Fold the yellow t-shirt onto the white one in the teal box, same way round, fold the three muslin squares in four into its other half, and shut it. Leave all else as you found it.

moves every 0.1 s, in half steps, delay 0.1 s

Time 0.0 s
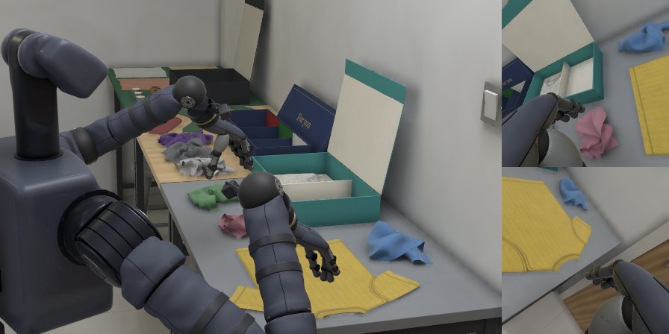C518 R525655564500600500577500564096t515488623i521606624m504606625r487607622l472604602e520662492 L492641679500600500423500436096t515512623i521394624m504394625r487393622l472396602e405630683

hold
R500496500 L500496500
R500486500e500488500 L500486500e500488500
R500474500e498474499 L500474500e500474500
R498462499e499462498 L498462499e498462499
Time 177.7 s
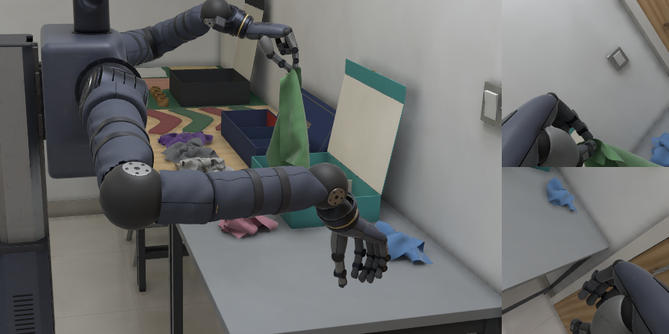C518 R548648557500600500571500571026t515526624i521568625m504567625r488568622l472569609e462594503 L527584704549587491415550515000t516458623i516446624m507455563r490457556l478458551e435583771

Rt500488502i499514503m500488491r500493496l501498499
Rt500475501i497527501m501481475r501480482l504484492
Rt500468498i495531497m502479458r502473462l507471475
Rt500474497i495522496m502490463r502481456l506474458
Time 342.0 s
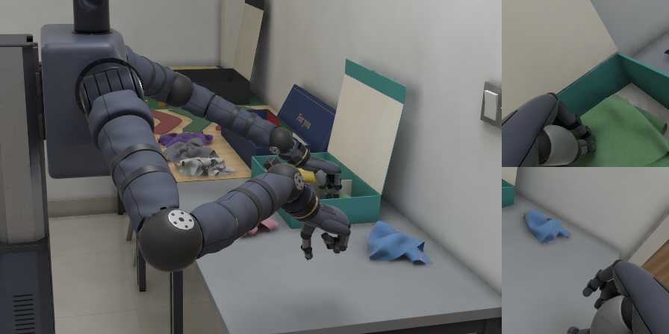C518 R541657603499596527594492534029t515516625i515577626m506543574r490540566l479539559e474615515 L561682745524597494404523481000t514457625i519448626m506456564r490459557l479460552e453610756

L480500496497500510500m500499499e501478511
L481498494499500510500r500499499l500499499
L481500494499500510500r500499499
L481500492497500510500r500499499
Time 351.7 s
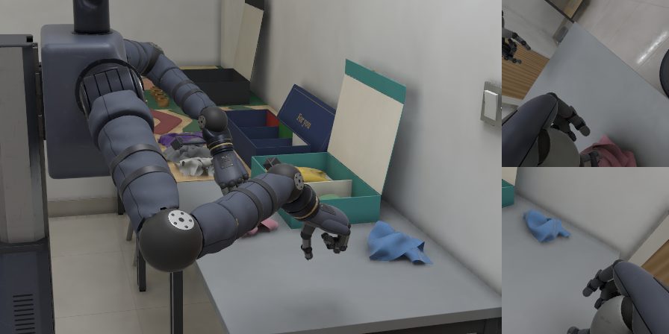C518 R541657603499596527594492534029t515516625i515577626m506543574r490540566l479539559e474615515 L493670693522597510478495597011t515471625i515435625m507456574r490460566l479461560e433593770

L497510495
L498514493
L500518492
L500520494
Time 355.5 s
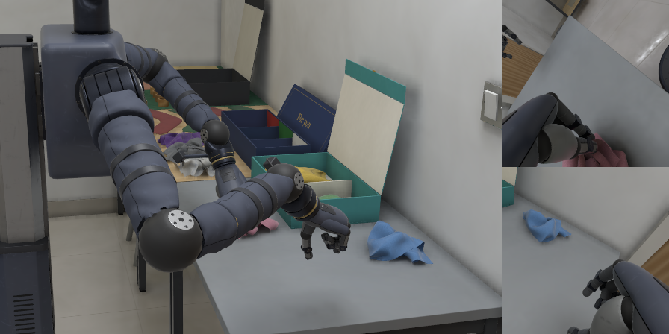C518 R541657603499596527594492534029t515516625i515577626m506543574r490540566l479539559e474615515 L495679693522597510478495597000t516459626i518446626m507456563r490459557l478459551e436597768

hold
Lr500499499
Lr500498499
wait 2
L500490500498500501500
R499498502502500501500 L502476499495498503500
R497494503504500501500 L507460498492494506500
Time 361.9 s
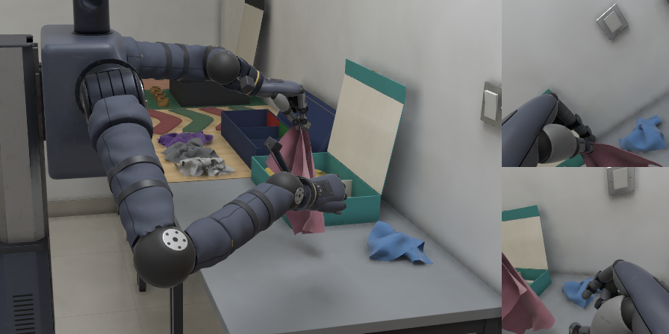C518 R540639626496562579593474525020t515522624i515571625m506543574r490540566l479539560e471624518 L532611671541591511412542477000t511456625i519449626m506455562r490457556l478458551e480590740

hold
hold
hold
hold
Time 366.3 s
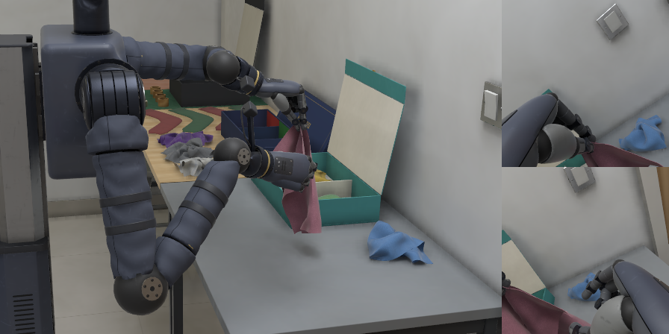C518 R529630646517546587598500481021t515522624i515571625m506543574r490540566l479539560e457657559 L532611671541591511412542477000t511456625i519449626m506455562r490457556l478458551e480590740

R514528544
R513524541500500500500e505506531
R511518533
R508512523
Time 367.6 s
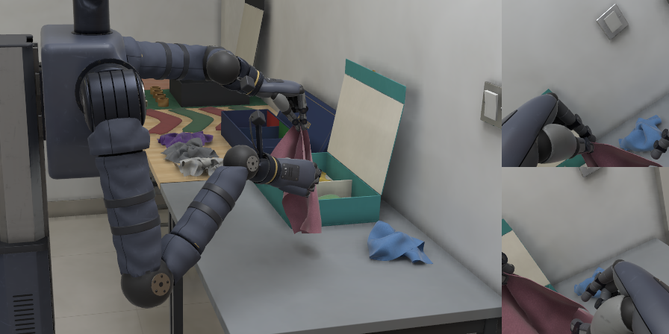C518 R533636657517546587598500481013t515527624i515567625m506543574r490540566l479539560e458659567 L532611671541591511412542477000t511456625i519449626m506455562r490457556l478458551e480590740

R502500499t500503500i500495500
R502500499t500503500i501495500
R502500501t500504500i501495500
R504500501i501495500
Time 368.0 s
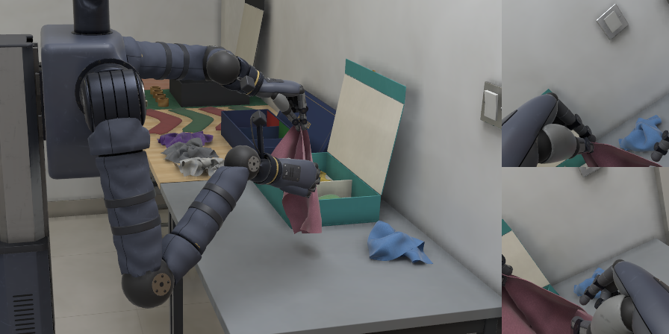C518 R534636657517546587598500481006t515531624i516560626m506543574r490540566l479539560e458659567 L532611671541591511412542477000t511456625i519449626m506455562r490457556l478458551e480590740

Rt500504500i500495500
Rt500504500i500495500
R501500498t500504500i500495500
Rt500504500i501495499
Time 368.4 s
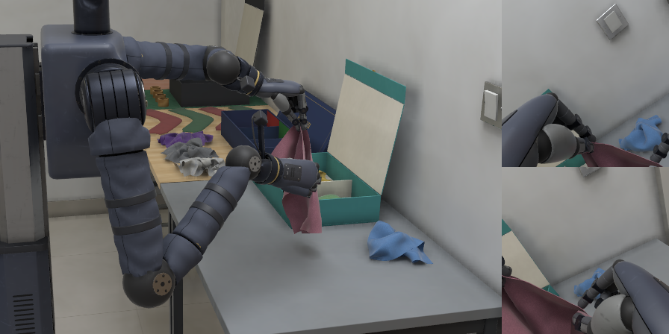C518 R535636657517546587598500481000t515535624i516554626m506543574r490540566l479539560e459658567 L532611671541591511412542477000t511456625i519449626m506455562r490457556l478458551e480590740

Rt500504500
Rt500504500i501496499
Rt500505500
hold
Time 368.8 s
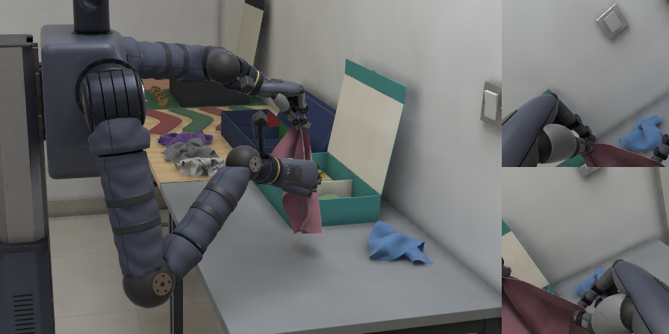C518 R535636657517546587598500481000t515538625i517552626m506543574r490540566l479539560e459658567 L532611671541591511412542477000t511456625i519449626m506455562r490457556l478458551e480590740

Rt499507500i500496499
Rt500508499
Rt500508499i501494499
Rt501507497i501494498
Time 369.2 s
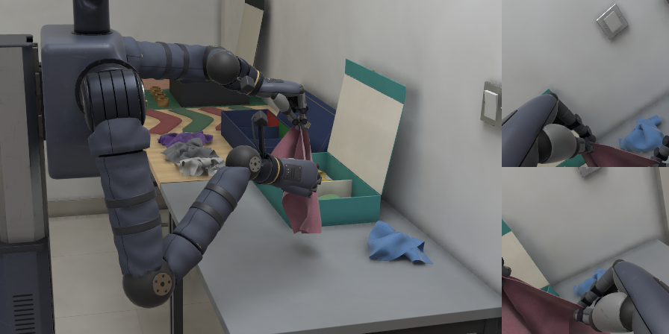C518 R535636657517546587598500481000t515540626i516553626m506543574r490540566l479539560e459658567 L532611671541591511412542477000t511456625i519449626m506455562r490457556l478458551e480590740

Rt501513495i502487495m500500498r500500498l500500498
R500498500t502520493i503482493m500500497r500500497l501500497
R501496496496498499500t502523493i503483493m500500497r500500497 L499502502494502500500
R504492493492496498500m500500497r500500497l501501497 L501506504487502500500
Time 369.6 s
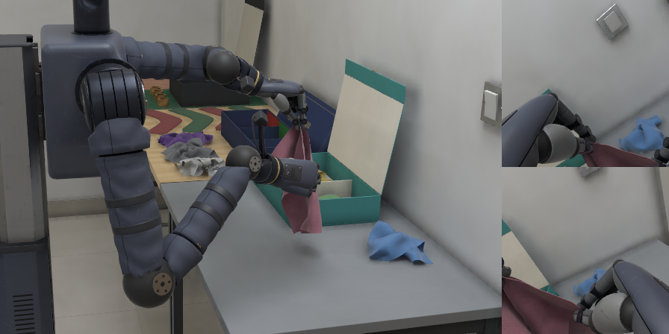C518 R535636657517546587598500481000t515539626i517551625m506543571r490540564l479539557e459658566 L532611671541591509412542477000t511456625i519449626m506455562r490457556l478458551e479590741

R507488490489496497500m500500497r500500497 L502510509482504499500
R510482488487494496500t501524492i502482492m500500497r500500497l500500498 L501510511477506499500
R510478486485492495500t502524492m500500497r500500497l500500498 L500512513473506498500e459518540
R510476488485492495500m500500497l500500498 L500512513473506498500
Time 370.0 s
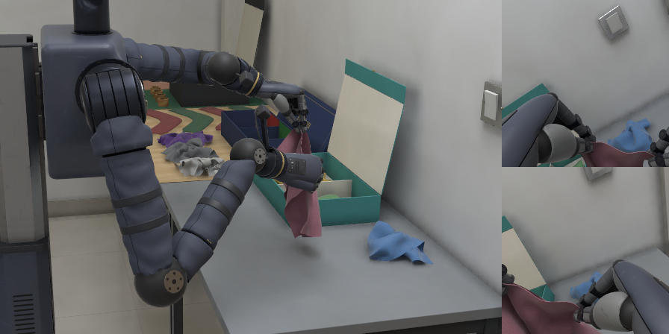C518 R536633654514554583599495486000t514541626i518552626m506543568r490540560l479540554e467656563 L532613673541591493411538474000t511457625i519449626m506455562r490457556l478458551e472594747

R509474490485492495500m500500497r500501497l500501498 L503512511473506498500
R511472491483492493500m500500497l500501498 L503512511473506500500
R511468493481494492500m500501498l500501498 L502512513473506498500
R509466497478494489500m500501498r499501499 L502512515474504496500
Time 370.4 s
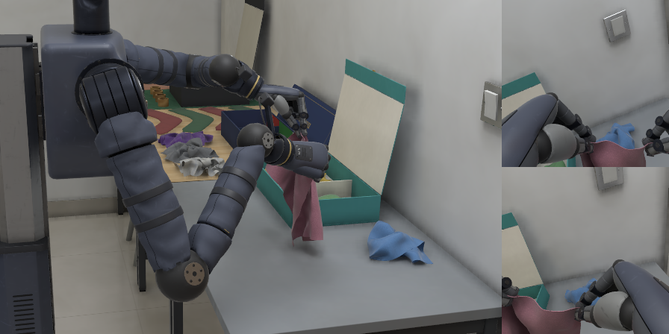C518 R539627652513563577599489492000t514541626i518552626m506544564r490541557l478541552e477651562 L533616674541587474410533471000t511457625i519449626m506455562r490457556l478458551e463599754

R509462498476494489500m500501499l500501499 L500512515472504496500
R509460498478494489500r500501499e559466505 L500512513474502496500
R506466500482496490500r500501499 L501510511478502497500
R506476500488496492500r500501499 L502508509484502497500
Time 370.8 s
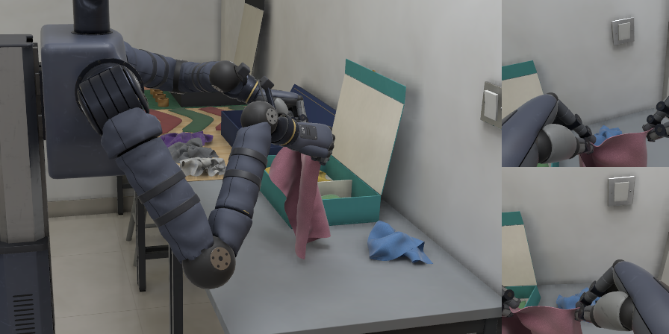C518 R541620651516573566598481498000t514541626i518552626m506545563r490542556l478542551e488645564 L533618677542580458411530467000t511457625i519450626m506455562r490457556l478458551e453603759

R504486499493498496500
Rr500501500
hold
hold
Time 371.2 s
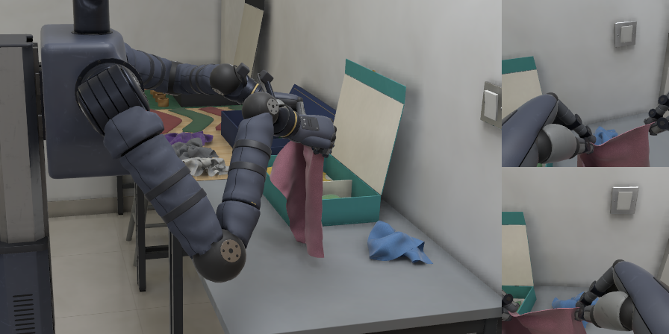C518 R541618651517575564598479500000t514542626i518552626m506545563r490543556l478542551e490644564 L533619677543578455411529466000t511457625i519450626m506455562r490457556l478458551e451604760

hold
Lt506482494i500514494
Lt505492497i499505497m500501503r500501502l500501501
Lt504510500i497489500m500503506r500503506l501502505
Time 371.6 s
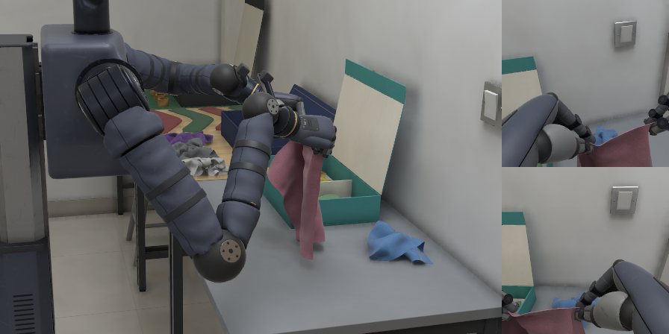C518 R541619651517575564598479500000t514542626i518552626m506545563r490543556l478542551e490644564 L533619677543578455411530466000t510457625i518449625m506455563r490457556l478458551e451604760

Lt506517500i497479500m500500507r500504506l500501505
Lt506522499i497478500m500500506r500501507l500501504
Lt502515499i499487500m500499504
Lt500507499i500496500r500499503l500500502
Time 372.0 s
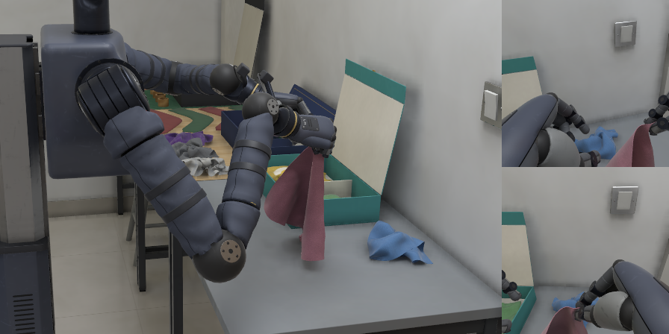C518 R541619651517575564598479500000t514542626i518552626m506545563r490543556l478542551e490644564 L533619677543578455411530466021t516477624i515427625m506456571r490460565l478460557e451604760

Lm500500502
Li500501500l501500502
Lm500500502
hold
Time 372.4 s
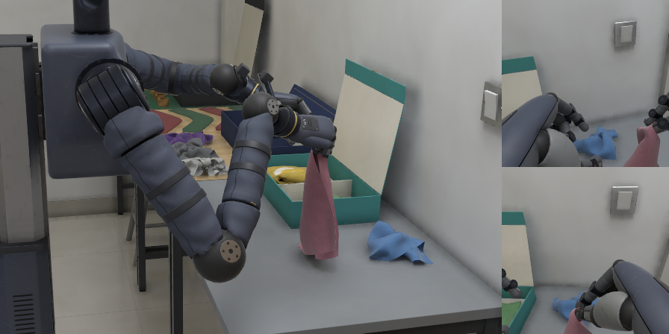C518 R541619651517575564598479500000t514542626i518552626m506545563r490543556l478542551e490644564 L533619677543578455411530466023t515479624i515427625m506456573r490460566l479460559e451604760

Lm500500501l500501501
hold
hold
hold
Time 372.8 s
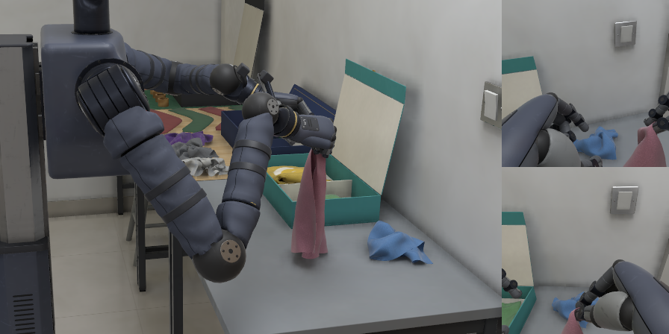C518 R541619651517575564598479500000t514542626i518552626m506545563r490543556l478542551e490644564 L533619677543578455411530466022t515479624i515427625m506456574r490460566l478461560e451604760

R502490501496500499500 L498500508496502499500
R504478499493502496500 L496500513494502500500
R508466500488504492500 L491502522490502499500
R510458503484504491500 L487504528489504497500
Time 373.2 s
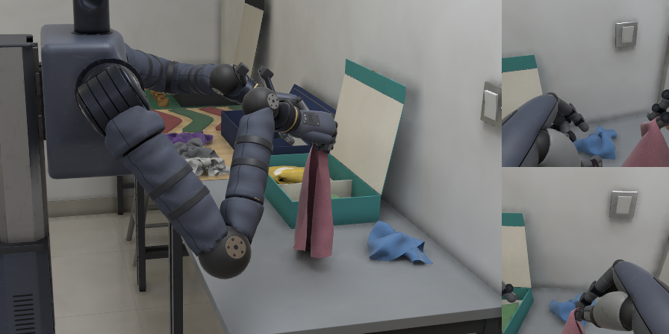C518 R542615651520578560597476499000t514542626i518552626m506545563r490543556l478542551e495641566 L532619680543576452410528466022t515479624i515427625m506456574r490460566l478461560e447604762

R511458503482504490500 L486506531489504497500
R511462503482504490500 L486506531488504498500
R511468503486506492500 L484510531488504498500e447484522
R511470505489506495500 L484514533490504499500
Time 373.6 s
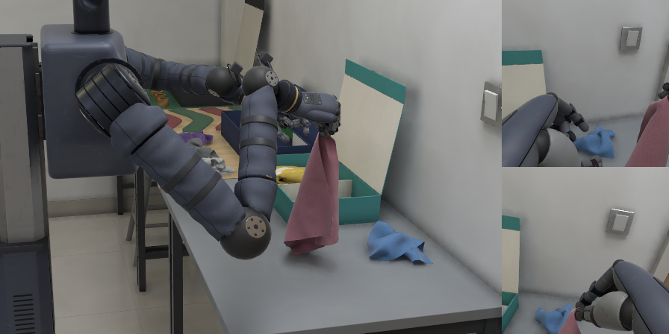C518 R545607651527583549595469499000t514542626i518552626m506545563r490543556l478542551e503634572 L529620686542571444410527466022t515479624i515427625m506456574r490460566l478461560e436602767

R510474507491506495500 L481518534492502498500
R510474509491506495500 L479524533494502498500
R509476511491506495500 L478528531494504500500
R510480509491508495500 L480530532492504500500
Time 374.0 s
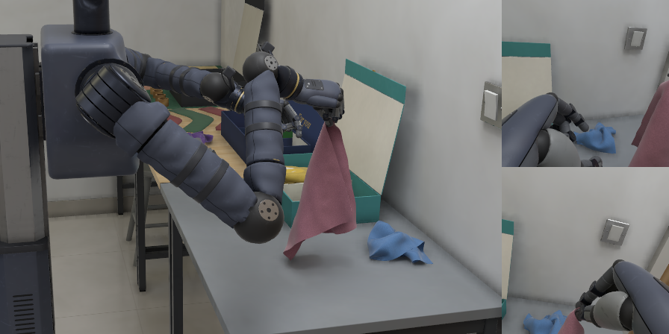C518 R547601653532585542594466497000t514542626i518552626m506545563r490543556l478542551e509628578 L525625693542568439409526467022t515479624i515427625m506456574r490460566l478461560e425599770

R508484509491508495500 L481532528492502498500
R505486510491506495500 L481534521494502498500
R504488507493506496500 L481536515496502499500
R503490509495506494500 L482536511496502499500
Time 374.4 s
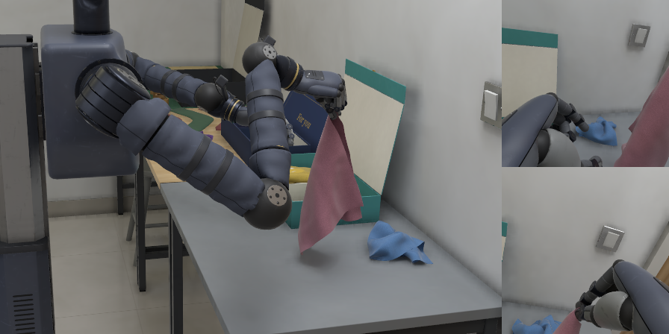C518 R549598655537586535593462495000t514542626i518552626m506545563r490543556l478542551e512624582 L521632698541564436409526467022t515479624i515427625m506456574r490460566l478461560e417599771

R503494509495506494500 L483536507496502499500
R502496509495506494500 L484538505496502499500
R500498506497504495500 L488534505496500499500
R501498504 L491524502
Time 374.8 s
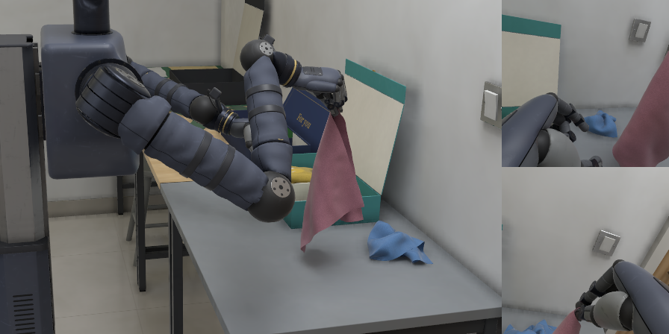C518 R550597656542585531591459492000t514542626i518552626m506545563r490543556l478542551e513623585 L518640699541562433409526467022t515479624i515427625m506456574r490460566l478461560e412602770

R499498502499502498500e504492499 L494512498
hold
R501500498500500500500
hold
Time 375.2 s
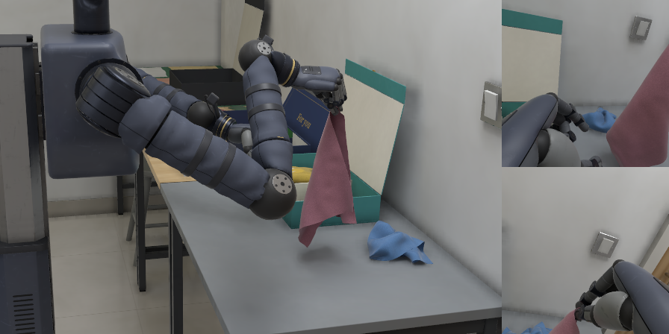C518 R550597657543585531590458492000t514542626i518552626m506545563r490543556l478542551e513622585 L517641699541562433409526467022t515479624i515427625m506456574r490460566l478461560e411603770

L500500500
hold
hold
hold
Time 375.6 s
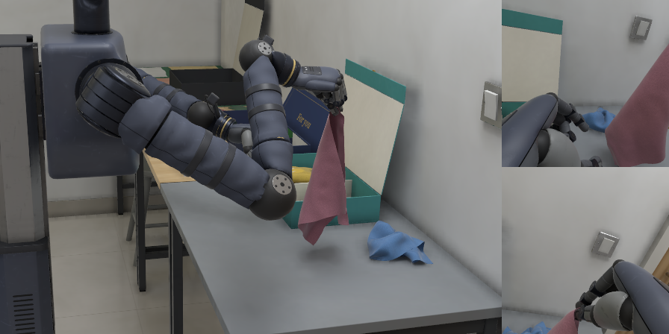C518 R550597657542585531590458492000t514542626i518552626m506545563r490543556l478542551e513622585 L517641699541562433409526467022t515479624i515427625m506456574r490460566l478461560e411603770

hold
hold
hold
hold
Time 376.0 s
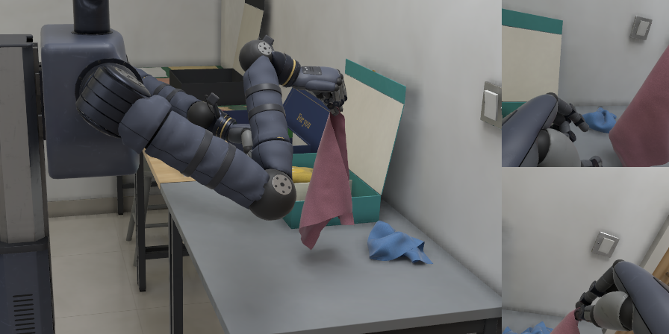C518 R550597657542585531590458492000t514542626i518552626m506545563r490543556l478542551e513622584 L517641699541562433409526467022t515479624i515427625m506456574r490460566l478461560e411603770

hold
hold
hold
hold
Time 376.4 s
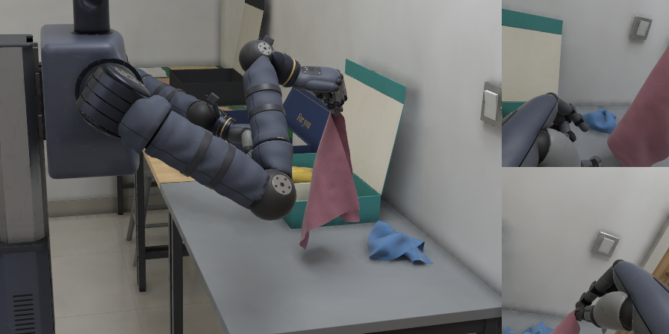C518 R550597657542585531590458492000t514542626i518552626m506545563r490543556l478542551e513622584 L517641699541562433409526467022t515479624i515427625m506456574r490460566l478461560e411603770

hold
hold
hold
hold
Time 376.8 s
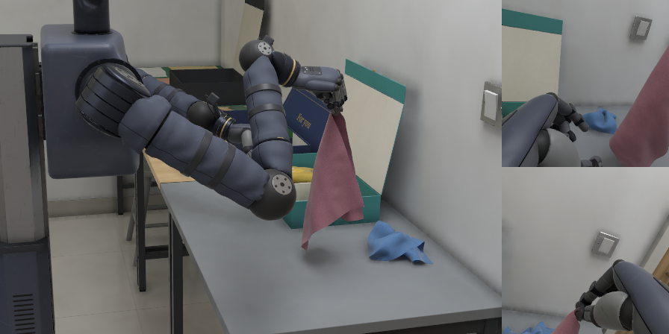C518 R550597657542585531590458492000t514542626i518552626m506545563r490543556l478542551e513622584 L517641699541562433409526467022t515479624i515427625m506456574r490460566l478461560e411603770

hold
hold
hold
hold
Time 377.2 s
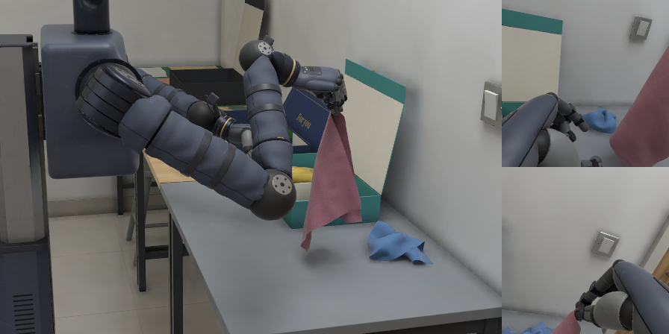C518 R550597657542585531590458492000t514542626i518552626m506545563r490543556l478542551e513622584 L517641699541562433409526467022t515479624i515427625m506456574r490460566l478461560e411603770

hold
hold
hold
hold
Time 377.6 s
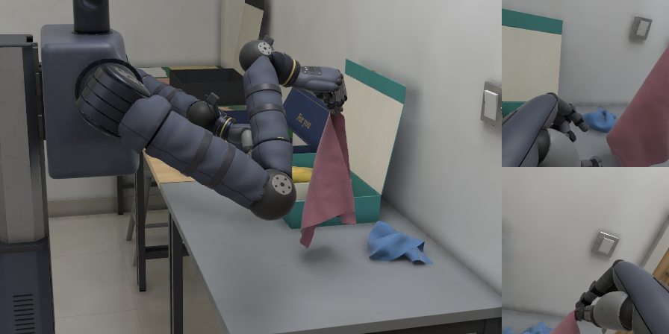C518 R550597657542585531590458492000t514542626i518552626m506545563r490543556l478542551e513622584 L517641699541562433409526467022t515479624i515427625m506456574r490460566l478461560e411603770

hold
hold
hold
hold
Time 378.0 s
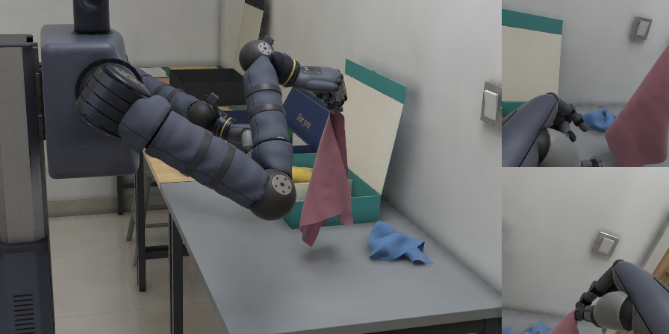C518 R550597657542585531590458492000t514542626i518552626m506545563r490543556l478542551e513622584 L517641699541562433409526467022t515479624i515427625m506456574r490460566l478461560e411603770

hold
hold
hold
hold
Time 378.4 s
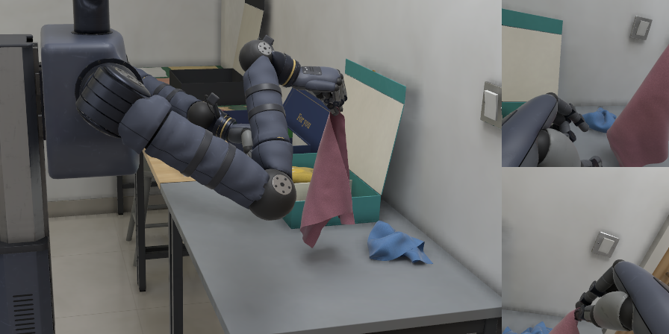C518 R550597657542585531590458492000t514542626i518552626m506545563r490543556l478542551e513622584 L517641699541562433409526467022t515479624i515427625m506456574r490460566l478461560e411603770

hold
hold
hold
hold
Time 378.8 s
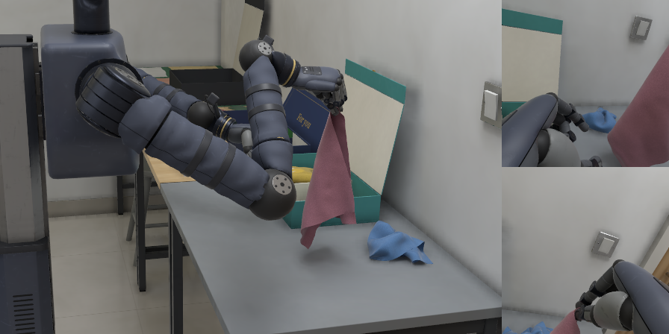C518 R550597657542585531590458492000t514542626i518552626m506545563r490543556l478542551e513622584 L517641699541562433409526467022t515479624i515427625m506456574r490460566l478461560e411603770

hold
hold
hold
hold
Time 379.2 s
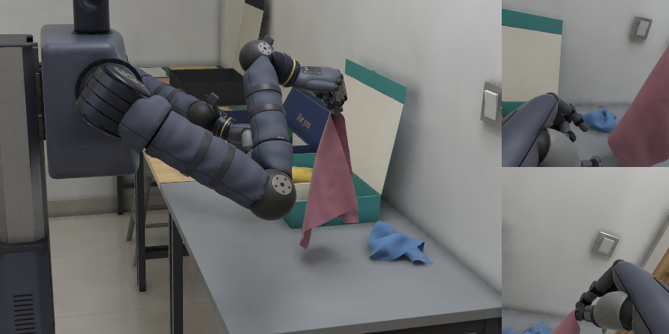C518 R550597657542585531590458492000t514542626i518552626m506545563r490543556l478542551e513622584 L517641699541562433409526467022t515479624i515427625m506456574r490460566l478461560e411603770

hold
hold
hold
hold
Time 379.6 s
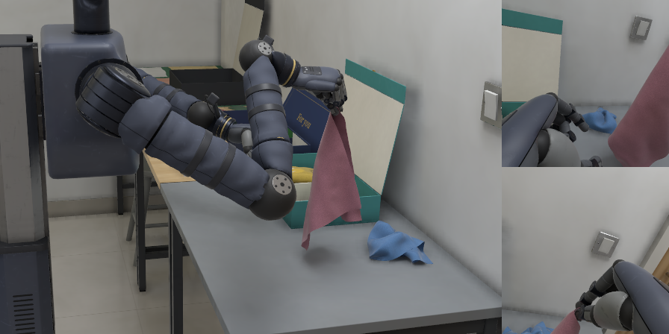C518 R550597657542585531590458492000t514542626i518552626m506545563r490543556l478542551e513622584 L517641699541562433409526467022t515479624i515427625m506456574r490460566l478461560e411603770

hold
R498500499500494500500
R498500499500486500500
R499500498498478499500
R499500496498470499500t503521493
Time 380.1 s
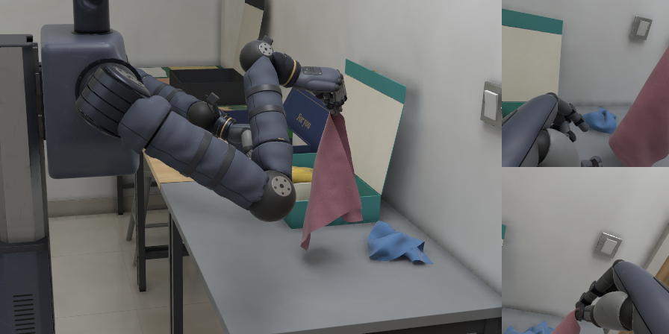C518 R550597657540585533591458498000t514542626i518552626m506545563r490543556l478542551e513623581 L517641699541562433409526467022t515479624i515427625m506456574r490460566l478461560e411603770

R499500496500466500500
R499500496500468500500
R497498495498468499500
R497500497498468499500
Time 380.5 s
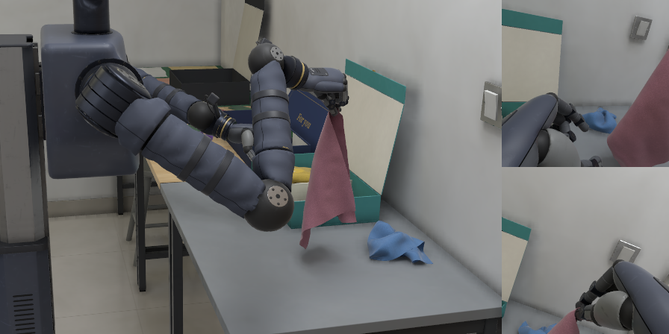C518 R549597656532586541589458520000t514542626i518552626m506545563r490543556l478542551e511624573 L517641699541562433409526467022t515479624i515427625m506456574r490460566l478461560e411603770

R499500498500468500500
R499500498500468500500
R499500498498466499500
R499500498498466499500
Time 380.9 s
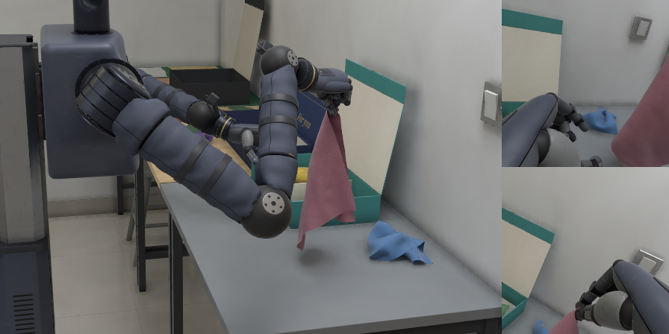C518 R548597656521586546581458541000t513542626i518552626m506545563r490543556l478542551e510624566 L517641699541562433409526467022t515479624i515427625m506456574r490460566l478461560e411603770

R499500498500468500500
R497498497500468500500
R497500497500468500500
R499498498501468498500
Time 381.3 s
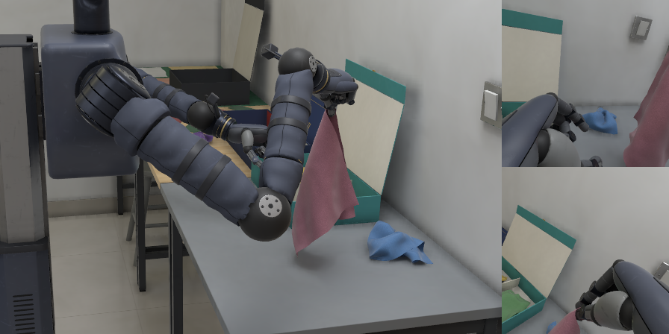C518 R547597656510587549568458560000t513543626i518551626m506545563r490543556l478542551e510622562 L517641699541562433409526467022t515479624i515427625m506456574r490460566l478461560e411603770

R499500498499468498500
R498500499499468498500
R498500499500468500500
R498498499500468500500
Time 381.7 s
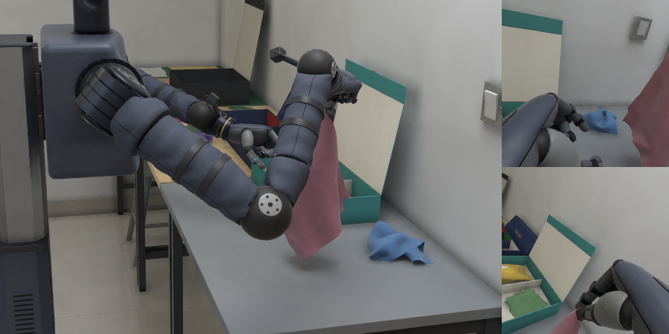C518 R546598655500587550552458574000t512543625i518551626m506545563r490543556l478542551e511621560 L517641699541562433409526467022t515479624i515427625m506456574r490460566l478461560e411603770

R496498499500468500500
R496500499500466500500
R496500499501466498500
R498498499499468498500
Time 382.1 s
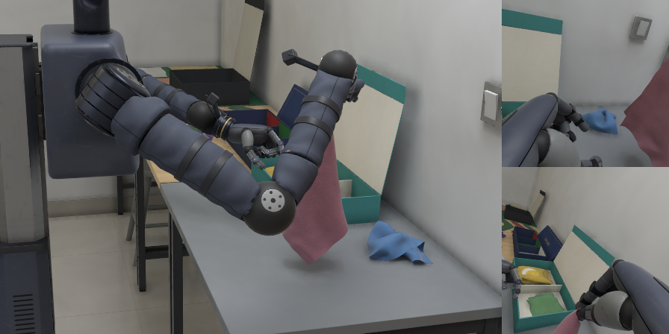C518 R545597655488587548532458585000t512543625i518551626m506545563r490543556l478542551e512619563 L517641699541562433409526467022t515479624i515427625m506456574r490460566l478461560e411603770

R498500499499468498500
R496500499500468500500
R496500499500468500500
R498500499501468498500
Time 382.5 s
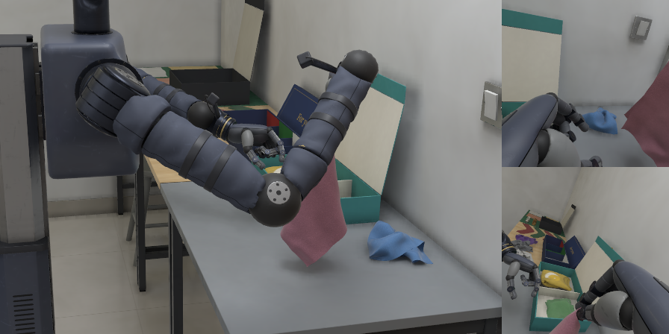C518 R544597655478587544511457590000t512543625i518551626m506545563r490543556l478542551e515616567 L517641699541562433409526467022t515479624i515427625m506456574r490460566l478461560e411603770

R498500501501468498500
R496500501498468499500
R496498501498468499500
R496500501501468498500
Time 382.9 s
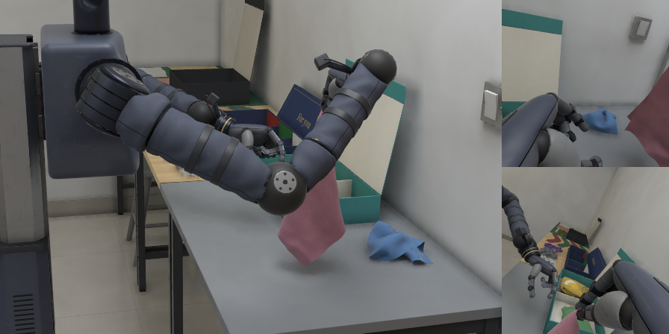C518 R543597655469588537489458590000t511543625i518550625m506545563r490543556l478542551e518612574 L517641699541562433409526467022t515479624i515427625m506456574r490460566l478461560e411603770

R496500499501468498500
R496500499499468498500
R498500501499474498500
R498500501500482500500
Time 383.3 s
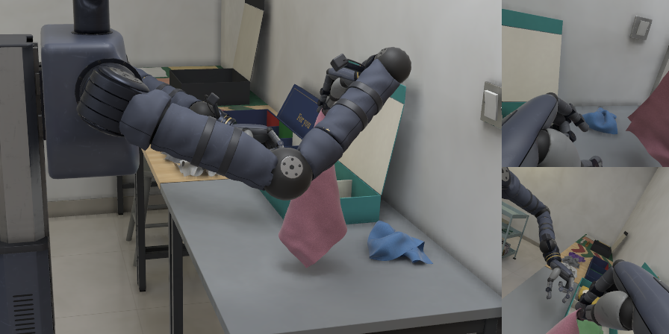C518 R542597654463588529467458585000t511544625i519550625m506545563r490543556l478542551e520607580 L517641699541562433409526467022t515479624i515427625m506456574r490460566l478461560e411603770

R498498499500490500500
hold
hold
hold
